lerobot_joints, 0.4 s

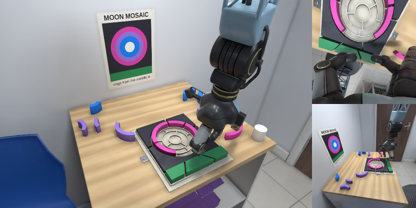R joints 2 33 -7 138 55 8 -1, 503 -56 63, 9 3 -100, 46 -89 1, 37, tips 0 -31 158, 30 122 159, 0 29 160, -30 121 160. Torso joints 530. Base. Camera 161 209 470, 80 -25 -55, -30 -95 -1
{"j1.pos": 2.5, "j2.pos": 32.9, "j3.pos": -7.1, "j4.pos": 138.0, "j5.pos": 55.5, "j6.pos": 7.9, "j7.pos": -0.9, "grip.pos": 24, "thumb_x.pos": 0.0, "thumb_y.pos": -31.1, "thumb_z.pos": 158.1, "index_x.pos": 30.3, "index_y.pos": 122.3, "index_z.pos": 159.2, "middle_x.pos": 0.0, "middle_y.pos": 29.0, "middle_z.pos": 160.5, "ring_x.pos": -30.3, "ring_y.pos": 121.1, "ring_z.pos": 160.2, "t1.pos": 529.6, "forward.pos": 0.0, "left.pos": 0.0, "turn_left.pos": 0.0}

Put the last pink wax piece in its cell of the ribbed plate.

{"j1.pos": -11.2, "j2.pos": 38.7, "j3.pos": -30.2, "j4.pos": 131.6, "j5.pos": 60.1, "j6.pos": 20.4, "j7.pos": 37.3, "grip.pos": 24, "thumb_x.pos": 0.0, "thumb_y.pos": -31.5, "thumb_z.pos": 158.2, "index_x.pos": 30.3, "index_y.pos": 125.3, "index_z.pos": 156.3, "middle_x.pos": 0.0, "middle_y.pos": 29.1, "middle_z.pos": 160.4, "ring_x.pos": -30.3, "ring_y.pos": 124.5, "ring_z.pos": 156.7, "t1.pos": 529.8, "forward.pos": 0.0, "left.pos": 0.0, "turn_left.pos": 0.0}
